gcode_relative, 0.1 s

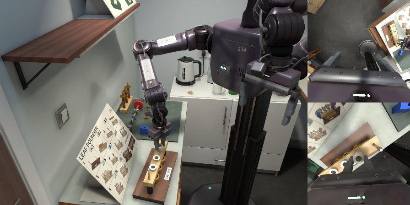R 423 -152 144, 0 -1 -100, -100 -9 0, 31. L 432 300 575, 0 0 -100, 0 -100 0, 110. Base. Camera 975 542 930, -52 -68 -52, -78 62 -4

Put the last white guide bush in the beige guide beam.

T1 G91 G1 X0.0 Y-0.2 Z-2.4 A0.0 B0.0 C0.0 S18.5
